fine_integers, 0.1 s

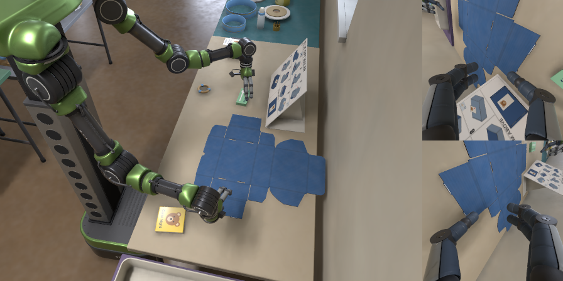R 593 -243 123, 25 75 -62, 20 58 79, 50, tips 0 -34 145, 12 33 146, -12 33 146. L 621 358 123, 19 -76 -62, -14 60 -79, 50, tips 0 34 145, 12 -33 147, -12 -33 147. Base. Camera 672 -910 1243, -12 64 -75, 99 17 -1
59259,-24267,12326,4331,26711,13014,4970,0,-3402,14546,1151,3277,14627,-1151,3277,14628,62136,35804,12287,-3246,27126,-13208,5020,0,3438,14536,1151,-3292,14684,-1152,-3292,14684,0,0,0

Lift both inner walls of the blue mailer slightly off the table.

59218,-24280,9857,4334,26716,13017,5023,0,-3429,14550,1151,3242,14668,-1152,3242,14668,62190,35752,9891,-3250,27126,-13204,5018,0,3366,14617,1152,-3329,14689,-1152,-3329,14689,-1,25,0
